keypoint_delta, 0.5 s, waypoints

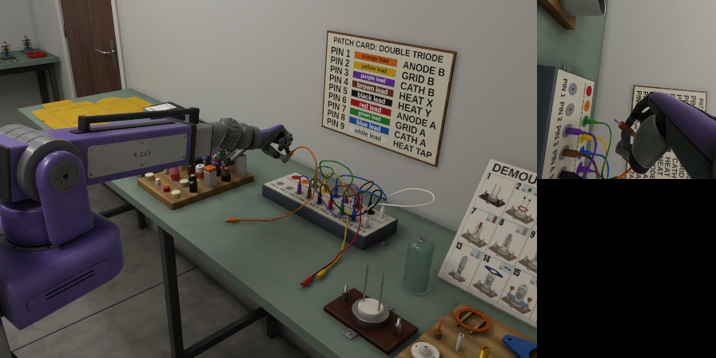R 73 549 1299, 82 57 -6, 20 -19 96, 0, tips 18 38 103, 19 58 103, 7 33 71, -8 29 64, -17 31 57. Base. Camera 708, 0 43 90, 100 -1 0

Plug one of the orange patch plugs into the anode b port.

R530587578532404455535410464t500503498i500498499m500500505r500501502l500500504
